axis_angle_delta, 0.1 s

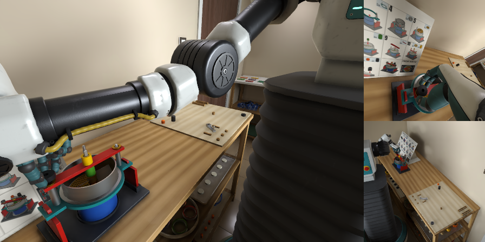R 564 -338 181, 0 0 -100, -40 -92 0, 25, tips 14 25 124, 25 65 126, 6 66 125, -10 43 56, -22 41 51. Base. Camera 535 41 425, -59 -69 -41, -76 65 2

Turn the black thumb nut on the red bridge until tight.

position: 0.0 0.1 0.0; rotation: 0.01 0.01 1.00 10.0; gripper: 3.7; thumb: 0.0 -0.6 0.0; index: -0.1 0.9 0.0; middle: 0.0 0.6 0.0; ring: 0.0 -0.2 0.4; little: 0.0 0.0 0.3
base: 0.0 0.0 0.0
